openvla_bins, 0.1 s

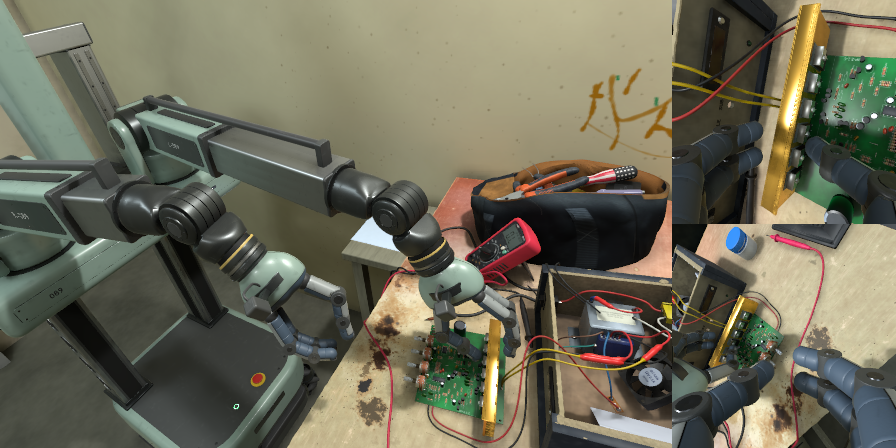R -1 153 502, 72 68 16, -70 69 18, 15, tips 0 -16 145, 12 15 146, -12 15 146. L 224 178 547, 56 82 13, -75 43 51, 34, tips 0 26 146, 12 -25 147, -12 -25 147. Camera 1288, -17 -81 -56

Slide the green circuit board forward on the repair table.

128 128 128 128 128 128 30 128 128 128 128 128 128 128 128 128 128 129 129 128 128 128 69 128 128 128 128 128 128 128 128 128
